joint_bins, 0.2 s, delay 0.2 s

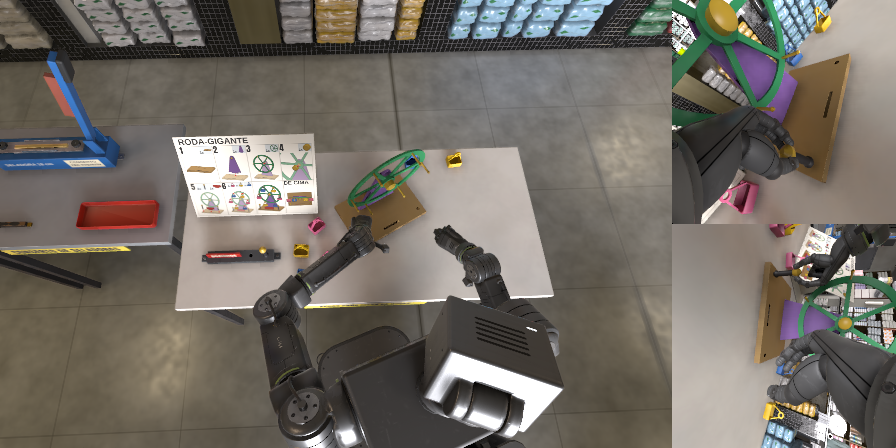R joints -33 14 17 130 24 -47 -64, 366 -339 132, 45 -52 -72, 73 69 -5, 27, tips 12 20 105, 20 58 105, 6 59 105, -8 34 55, -18 32 50. L joints 49 8 -82 81 23 -59 50, 486 -106 89, -3 0 -100, -85 52 2, 14, tips 13 -25 104, 20 -50 104, 5 -53 105, -9 -36 47, -19 -35 42. Torso joints 813. Base. Camera 148 139 1228, 33 -14 -93, -37 -93 1

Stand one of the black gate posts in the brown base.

128 128 128 128 128 128 128 86 128 128 128 128 128 128 128 128 128 128 128 128 128 128 128 128 127 126 126 127 130 130 2 128 128 128 128 128 128 128 128 128 128 128 128 128 128 128 128 128 128 128
